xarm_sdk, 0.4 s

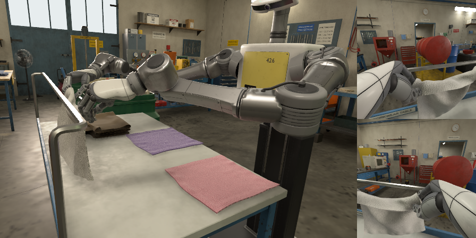R 802 -282 1066, 24 57 -78, 97 -7 25, 0, tips 20 56 129, 25 66 137, 6 58 135, -11 53 131. L 800 -40 1067, 24 -57 -79, -97 -8 -25, 0, tips 18 -48 132, 18 -60 134, 6 -60 135, -11 -56 132. Base. Camera 950 637 1236, -53 -81 -26, -84 54 4
right.set_servo_cartesian([802.0, -281.9, 1065.6, 162.6, -34.7, 95.9])
right.set_gripper_position(0)
right.move_thumb(19.9, 56.3, 129.3)
right.move_index(25.4, 65.5, 137.2)
right.move_middle(5.9, 58.0, 135.4)
right.move_ring(-11.1, 53.0, 131.3)
left.set_servo_cartesian([800.0, -39.5, 1067.1, -162.7, -34.6, -95.5])
left.set_gripper_position(0)
left.move_thumb(18.3, -47.5, 131.7)
left.move_index(17.9, -60.2, 134.4)
left.move_middle(5.8, -60.5, 134.8)
left.move_ring(-11.4, -55.8, 131.5)
base.move(0.0, 0.0, 0.0)

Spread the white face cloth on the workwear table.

right.set_servo_cartesian([803.4, -282.1, 1059.3, 162.5, -34.7, 95.9])
right.move_thumb(21.5, 76.8, 117.4)
right.move_index(21.1, 38.2, 125.5)
right.move_middle(5.7, 47.2, 129.6)
right.move_ring(-11.1, 53.4, 131.3)
left.set_servo_cartesian([801.4, -39.6, 1061.0, -162.8, -34.6, -95.5])
left.move_thumb(21.3, -75.5, 115.7)
left.move_index(21.0, -40.8, 125.8)
left.move_middle(5.7, -50.6, 130.2)
left.move_ring(-11.5, -56.2, 131.6)
